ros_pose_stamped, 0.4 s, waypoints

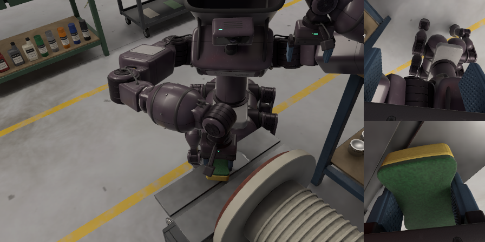R 784 -7 21, 0 0 -100, 2 -100 0, 54. L 498 233 208, 0 0 -100, 0 -100 0, 94. Camera 1330 34 729, -70 -17 -70, -17 98 -8
right_pose: {position: {x: 0.7840, y: -0.0069, z: 0.0213}, orientation: {x: 1.000, y: 0.008, z: 0.000, w: 0.002}}
right_gripper: {position: 0.0545}
left_pose: {position: {x: 0.4983, y: 0.2333, z: 0.2076}, orientation: {x: 1.000, y: 0.000, z: 0.000, w: 0.000}}
left_gripper: {position: 0.0940}

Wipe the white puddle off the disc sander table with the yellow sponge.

right_pose: {position: {x: 0.7414, y: 0.0353, z: 0.0191}, orientation: {x: 1.000, y: -0.014, z: -0.002, w: 0.002}}
right_gripper: {position: 0.0527}
left_pose: {position: {x: 0.4987, y: 0.2335, z: 0.2073}, orientation: {x: 1.000, y: 0.000, z: 0.000, w: 0.000}}
